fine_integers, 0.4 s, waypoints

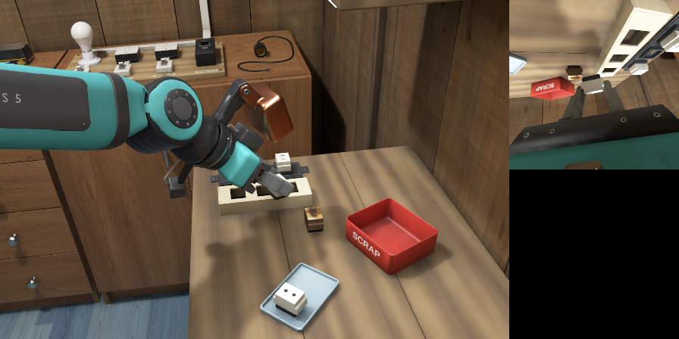R 589 -92 877, 67 -26 -70, 36 93 -1, 36. Camera 137 -481 1290, 60 58 -55, 66 -75 -6
58928,-9207,87671,4232,23168,-1845,3571

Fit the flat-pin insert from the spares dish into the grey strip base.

64356,-1659,87213,7267,22152,-3211,2471
